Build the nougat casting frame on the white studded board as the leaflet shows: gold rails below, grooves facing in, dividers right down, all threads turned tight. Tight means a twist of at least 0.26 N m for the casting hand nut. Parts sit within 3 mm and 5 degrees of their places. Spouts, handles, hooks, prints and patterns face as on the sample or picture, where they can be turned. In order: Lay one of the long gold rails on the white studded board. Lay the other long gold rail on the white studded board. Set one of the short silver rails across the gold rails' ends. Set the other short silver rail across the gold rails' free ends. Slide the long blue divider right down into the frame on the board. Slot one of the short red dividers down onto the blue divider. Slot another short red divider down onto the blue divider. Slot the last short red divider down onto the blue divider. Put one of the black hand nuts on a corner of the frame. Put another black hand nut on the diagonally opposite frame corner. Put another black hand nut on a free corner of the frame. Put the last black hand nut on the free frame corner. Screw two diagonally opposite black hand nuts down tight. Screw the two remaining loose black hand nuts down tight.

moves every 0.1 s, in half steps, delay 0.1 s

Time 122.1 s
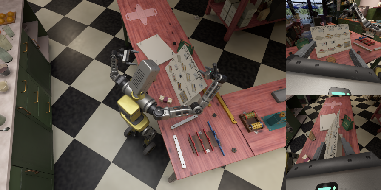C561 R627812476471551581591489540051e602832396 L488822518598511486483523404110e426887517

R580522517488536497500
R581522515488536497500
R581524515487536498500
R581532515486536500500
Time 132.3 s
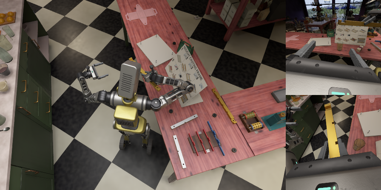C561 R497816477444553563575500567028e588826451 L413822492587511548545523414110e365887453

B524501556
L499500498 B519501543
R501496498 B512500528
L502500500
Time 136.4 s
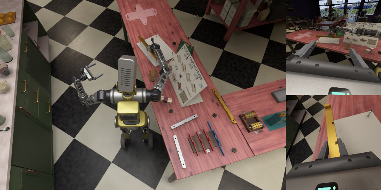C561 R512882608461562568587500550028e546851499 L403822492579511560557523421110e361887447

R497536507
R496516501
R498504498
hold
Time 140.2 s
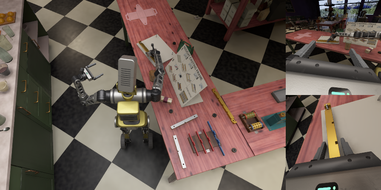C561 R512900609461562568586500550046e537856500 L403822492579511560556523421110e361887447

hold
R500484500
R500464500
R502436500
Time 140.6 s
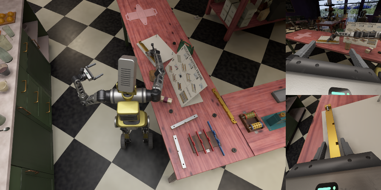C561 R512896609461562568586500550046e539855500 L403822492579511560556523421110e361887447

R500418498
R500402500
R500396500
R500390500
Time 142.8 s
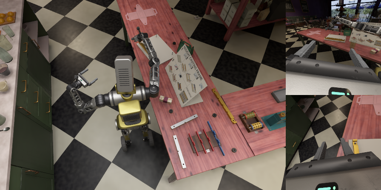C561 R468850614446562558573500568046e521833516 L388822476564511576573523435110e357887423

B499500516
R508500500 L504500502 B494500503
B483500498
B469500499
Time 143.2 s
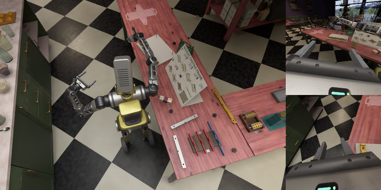C561 R464851612445562556571500570046e520833515 L387822472562512577574523437110e358887417

B456500500
B446500500
B440500500
B437500500
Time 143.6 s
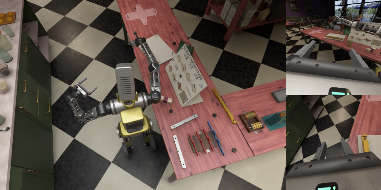C561 R470850590445562556571500570046e525833493 L393822450562511577574523437110e363887396

B438500501
B442500501
B449500500
B458500500
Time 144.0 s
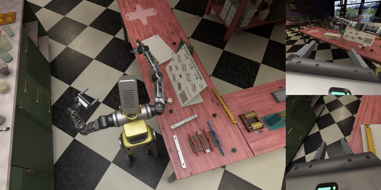C561 R475850565445561556571500570046e531833469 L399822425562511578574523437110e369887371

B470500500
B483500500
R498504504 B495500496
B501500483
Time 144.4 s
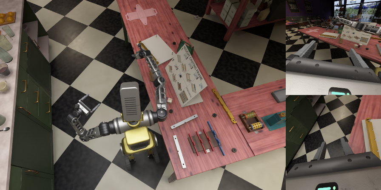C561 R478850556445561557572500570046e534833460 L401822416562511577574523437110e371887363

B502500465
R506500500 L502500502 B500500450
B499500441
B499500441
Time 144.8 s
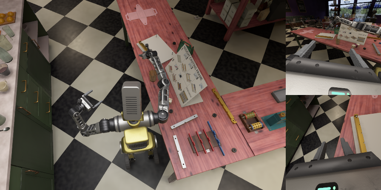C561 R505850556453562563580500560046e547833453 L409822428572511568565523428110e372887378

R500500500 L500500500 B500500448
R498500500 B500500463
B500500482
R494500501 L498500498
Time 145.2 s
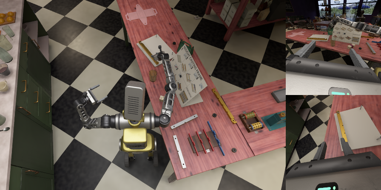C561 R528850552461562568587500550046e557833445 L418822436580511559556523420110e375887391

hold
R498500500
R502500500
hold
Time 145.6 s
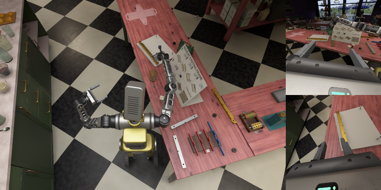C561 R526850552460562568586500550046e556833445 L417822436579511560556523421110e375887391

hold
R513492493500506500500
R530484486500514500500
R550472476500522500500
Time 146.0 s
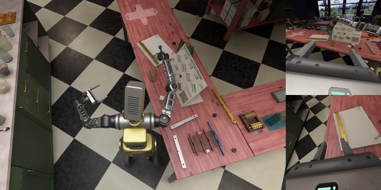C561 R529848551464562570589500546046e561833444 L417822436579511560556523421110e375887391

R565464467498528500500
R576458461498534500500
R582456459500538500500
R583454457500538500500
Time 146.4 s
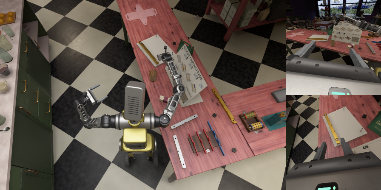C561 R545840543482562576597500523046e576831437 L417822436579511560556523421110e375887391

R583454457498538500500
R585454455498538500500
R586456452498538500500
R588458450496538501500
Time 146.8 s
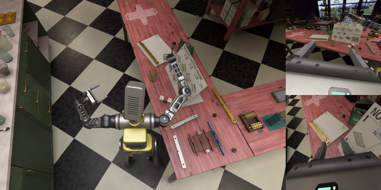C561 R563830533504562578600500495046e585827430 L417822436579511560556523421110e375887391

R592458447496538501503
R593462443496536501500
R594468439496536501500
R594472437494534501500
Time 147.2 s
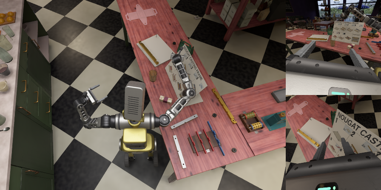C561 R583822520524565572595500468049e592823423 L417822436579511560556523421110e375887391

R592474437494532501500
R591478435494530501500
R590482431494530503504
R590486429493528504500
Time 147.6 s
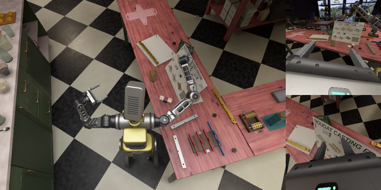C561 R603817506539568562585500447053e597822415 L417822436579511560556523421110e375887391

R590490429493528504500
R590492429493526505500
R590494429495526505504
R588500430495526505500
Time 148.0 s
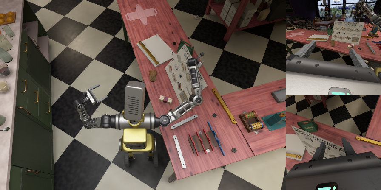C561 R622815491547572551573500431057e602822408 L417822436579511560556523421110e375887391

R588506430495526505500
R588516432495524505500
R586526432496522503500
R583538437496520503500
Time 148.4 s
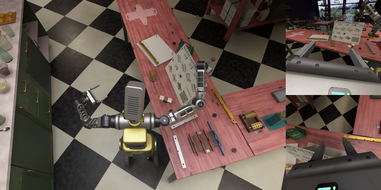C561 R641819476553575539559500419057e606824400 L417822436579511560556523421110e375887391

R580548439498518502503
R577560444498516502500
R572568449500514500500
R564576455500512500500
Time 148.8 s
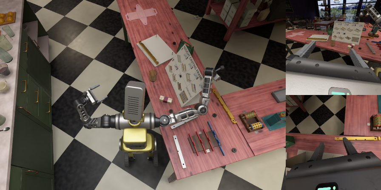C561 R658831463556577532549500413060e610830389 L417822436579511560556523421110e375887391

R559582458500510500500
R557586460500508498500
R556588463500508498500
R554588463502508500500
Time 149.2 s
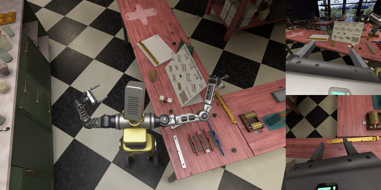C561 R671849455559576527543500410060e612834378 L417822436579511560556523421110e375887391

R552588465502506500500
R554588463500506498500
R554590463500508498500
R554590465502508498500
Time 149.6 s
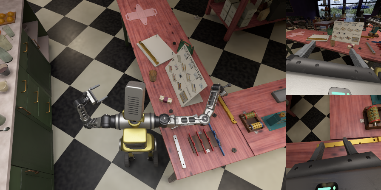C561 R682869447561575525538500407060e612835372 L417822436579511560556523421110e375887391

R554586465502508498500
R548580466500506500500
R541570471500504500500
R529550480500504500500
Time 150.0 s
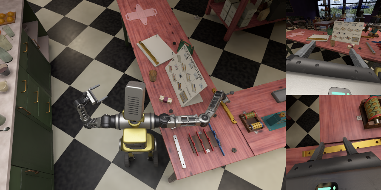C561 R693886440563575522533500406060e612836373 L417822436579511560556523421110e375887391

R518530488
R509514494
R504506497
hold
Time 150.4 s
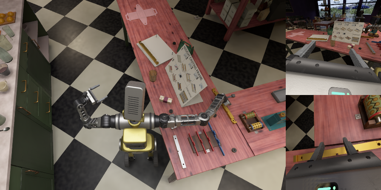C561 R696890438563575521532500405060e612837374 L417822436579511560556523421110e375887391

hold
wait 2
R506514501
R511532502500502498500
R513550504
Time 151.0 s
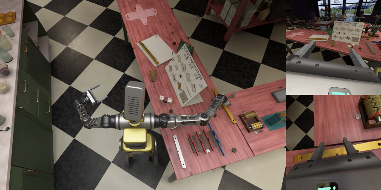C561 R696892438563575521532500405060e612837377 L417822436579511560556523421110e375887391

R511554504
R498542498
R482524493500502500500
R475508489500510500500
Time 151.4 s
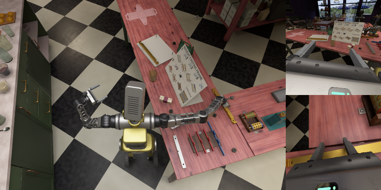C561 R697902438564574521531500405060e612839379 L418822436579511560556523421110e375887391

R473502489500516500500
R471502489500516500500
R471502489500516502500
R471504489500518502500
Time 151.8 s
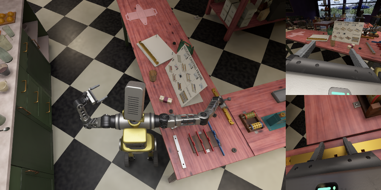C561 R691902436566574514522500402060e612837375 L417822436579511560556523421110e375887391

R472504491500518502500
R470502492500518500500
R470502492500518500500
R475502495500516502500
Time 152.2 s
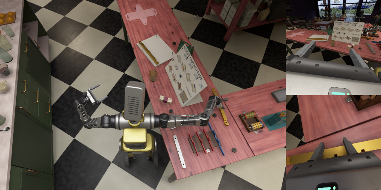C561 R685902434567574505509500400060e612837373 L417822436579511560556523421110e375887391

R481504496500512502500
R487504498
hold
hold
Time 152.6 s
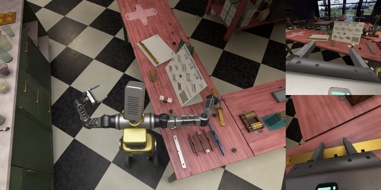C561 R682902433567574501502500400060e612837373 L417822436579511560556523421110e375887391

R500496500500502502472
R502488500500502502460
R504474501502500500460
R504462499
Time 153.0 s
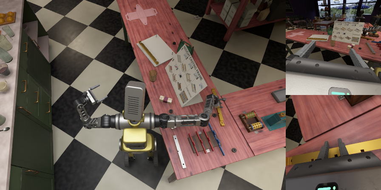C561 R682900433567574501501500400020e612836372 L417822436579511560556523421110e375887391

R502438502500496500500
R500416500500490500500
R498416498500480498500
R500428498499470496500
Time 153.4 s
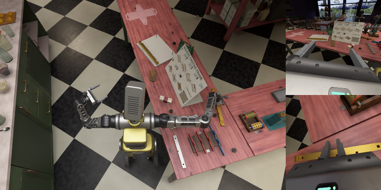C561 R682884433567574506509500400020e612834366 L417822436579511560556523421110e375887391

R500446500501464496500e495496452
R498458500501462496509
R496464501501462496500
R496466501501462496517
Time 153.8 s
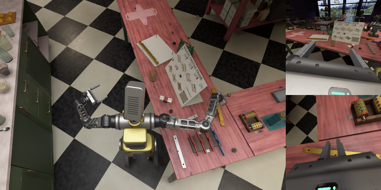C561 R682874433565572525536500407020e610833356 L417822436579511560556523421110e375887391

R496472499504462497500
R494478499504462497523
R494484499501462496500
R494490499501462496506
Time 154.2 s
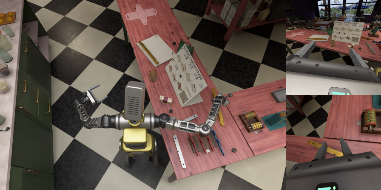C561 R681869433557569544561500420043e608832349 L417822436579511560556523421110e375887391

R496498499504462497500e494512481
R493504497504462497503
R491512498504462497500
R491518498504462497500
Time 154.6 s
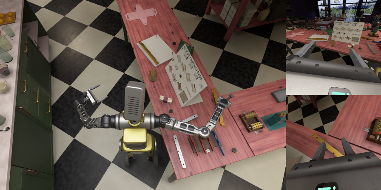C561 R679869432544567560580500440051e607834345 L417822436579511560556523421110e375887391

R492524500504462497500
R491532498502462498500
R491538496502462498500e502540512
R489542496504462499500e506538519
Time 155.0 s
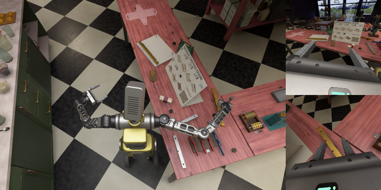C561 R677876431527565571593500464051e607841346 L417822436579511560556523421110e375887391

R489544498504462499500e505528524
R491546496504462497500e509526533
R491542496504464497500
R491536496504470499500
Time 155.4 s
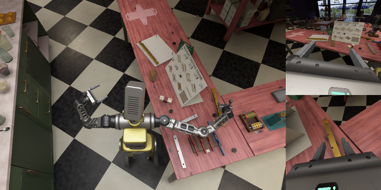C561 R675886431507562578600500491051e609847353 L417822436579511560556523421110e375887391

R493524495502478500500
R497514496500488500500
R500506498500494500500
R500504500
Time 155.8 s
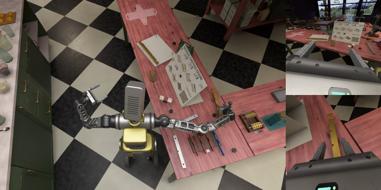C561 R674889430498561579600500502051e610848358 L417822436579511560556523421110e375887391

hold
hold
hold
R499510504
R500522510
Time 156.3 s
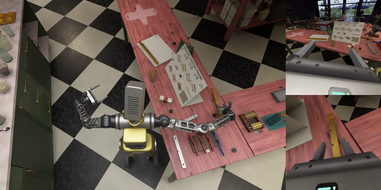C561 R674890430498561579600500502051e610848358 L417822436579511560556523421110e375887391

R501536516
R500544518
R499546516
R502544510e496522523
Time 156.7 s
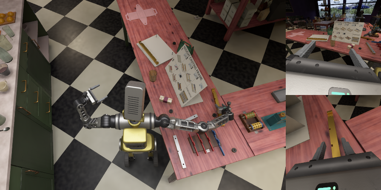C561 R674898434498561579600500502051e610850363 L417822436579511560556523421110e375887391

R502534502e495528517
R500524500e494528509
R500512500
hold
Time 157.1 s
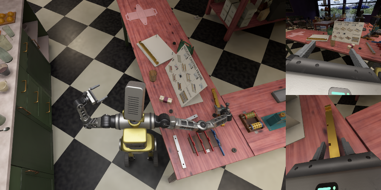C561 R674904435498561579600500502051e610855366 L417822436579511560556523421110e375887391

R500500500
R500500500500500500460
R500500500500500500460
R500500500500500500468
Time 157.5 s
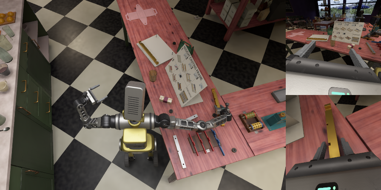C561 R674904435498561579600500503028e610855366 L417822436579511560556523421110e375887391

hold
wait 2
R500484500
R500462500
R496430503
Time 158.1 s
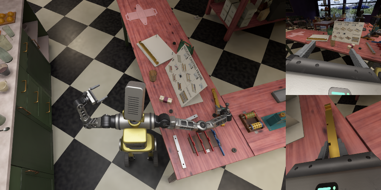C561 R674903434498562578600501502028e610853364 L418822436579511560556523421110e375887391

R490408502502502500500
R480398502504504499500
R472392501506506499500e489492443
R461390499506508499500e485500444
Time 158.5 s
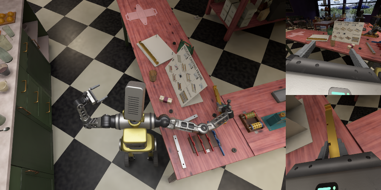C561 R672885435500562578600500500028e609848354 L418822436579511560556523421110e375887391

R453392499508510500500
R447396500508510500500
R445398503508510500500
R444400503506510499500
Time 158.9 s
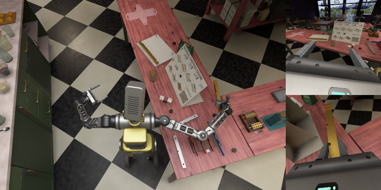C561 R662863434506559580600500492028e605846343 L418822436579511560556523421110e375887391

R445400501506510499500e492492479
R445400501508510500500
R447400502508510500500
R447400500506510499500
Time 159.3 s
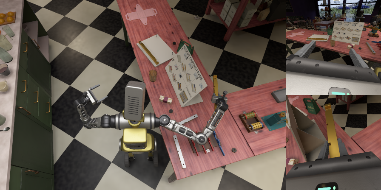C561 R650842435513556582599500484028e604843339 L418822436579511560556523421110e375887391

R445400501506510499500
R441402501508508498500e506486509
R435406501508506498500e509488517
R427414500506502499500e510486518
